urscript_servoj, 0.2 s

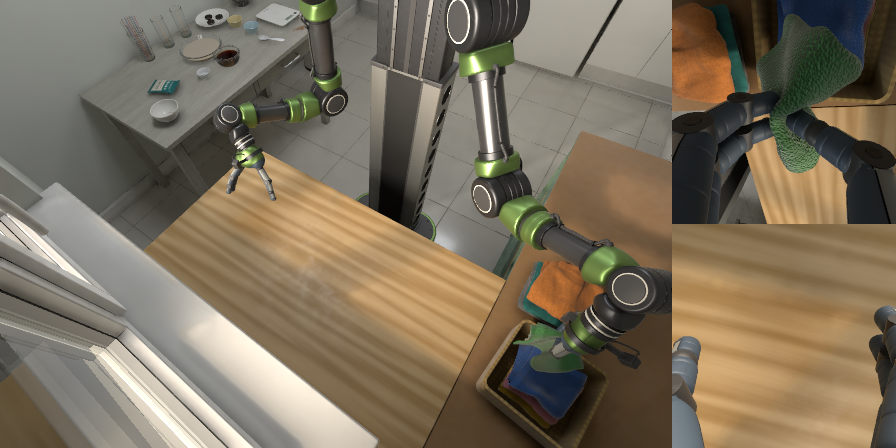R joints 27 -9 117 53 -112 51, 449 -254 953, 50 17 -85, 33 -94 0, 126, tips 0 -75 146, 12 74 147, -12 74 147. L joints 54 32 89 28 -106 123, 429 654 1055, -19 5 -98, 95 -24 -20, 4, tips 0 9 143, 12 -11 145, -12 -12 145. Torso joints 707. Base. Camera 820 407 1833, -40 -35 -85, -57 82 -7
servoj([0.4627, -0.1652, 2.0506, 0.9186, -1.9526, 0.8965]) # right
rq_move(0) # right
set_thumb([0.000, -0.075, 0.146]) # right
set_index([0.012, 0.074, 0.147]) # right
set_middle([-0.012, 0.074, 0.147]) # right
servoj([0.9359, 0.5516, 1.5462, 0.4805, -1.8575, 2.1542]) # left
rq_move(247) # left
set_thumb([0.000, 0.009, 0.143]) # left
set_index([0.012, -0.011, 0.145]) # left
set_middle([-0.012, -0.012, 0.145]) # left
set_torso([0.707])
set_base([0.000, 0.000, 0.0000])

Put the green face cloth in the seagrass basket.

set_index([0.012, 0.073, 0.147]) # right
set_middle([-0.012, 0.073, 0.147]) # right
servoj([0.9746, 0.5999, 1.4649, 0.4638, -1.8257, 2.1462]) # left
rq_move(255) # left
set_thumb([0.000, -0.007, 0.135]) # left
set_index([0.012, 0.002, 0.140]) # left
set_middle([-0.012, 0.001, 0.140]) # left
set_base([0.000, 0.000, 0.0001])
